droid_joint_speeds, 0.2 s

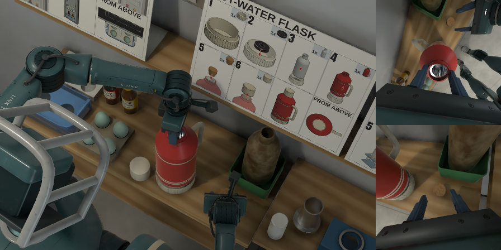R joints 6 29 -25 99 -152 54 0, 485 -196 72, 55 25 -80, 44 -90 1, 57. L joints 90 4 -99 70 -88 82 -11, 501 -31 264, 1 0 -100, -98 -22 -1, 50. Torso joints 504. Base. Camera -223 -440 1665, 46 24 -85, 50 -87 3

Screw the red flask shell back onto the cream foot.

[0.00, 0.00, 0.00, 0.00, 0.00, 0.00, 0.00, 0.48, -0.01, 0.02, 0.01, 0.06, -0.06, -0.01, -1.83, 0.66, 0.000, 0.000, 0.000, 0.00]
